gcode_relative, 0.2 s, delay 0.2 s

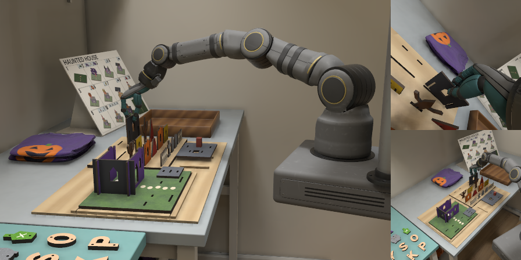R 703 -73 100, 0 0 -100, 96 28 0, 0, tips 14 33 105, 18 46 105, 4 45 106. Base. Camera -111 1166 415, 42 -88 -23, -90 -43 -1

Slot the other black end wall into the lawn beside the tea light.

G91 G1 X-6.8 Y13.0 Z23.6 A0.0 B0.0 C2.5 S0.0
